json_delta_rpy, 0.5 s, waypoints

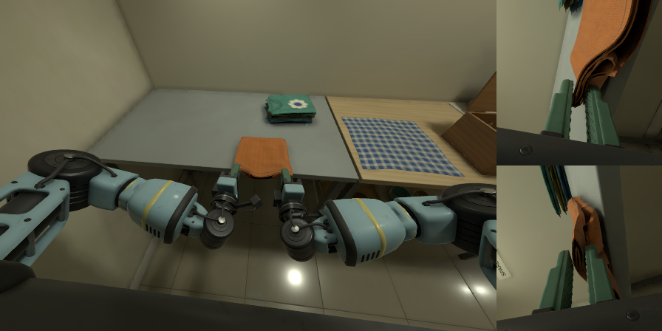R 541 -73 841, 98 7 -17, -17 1 -99, 15. L 546 79 842, 99 -7 -16, -16 -1 -99, 14. Base. Head 6 49. Camera 209 8 1254, 66 7 -75, 10 -99 0

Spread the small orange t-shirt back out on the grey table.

{"right": {"position": {"x": -0.6, "y": -5.0, "z": 3.4}, "rotation": {"roll": 0.5, "pitch": 0.0, "yaw": 4.6}, "grip": 0.17}, "left": {"position": {"x": 0.4, "y": 2.9, "z": 3.6}, "rotation": {"roll": -0.5, "pitch": -0.1, "yaw": -3.9}, "grip": 0.17}, "base": {"forward": 0.2, "left": 0.0, "turn_left": 0.0}}
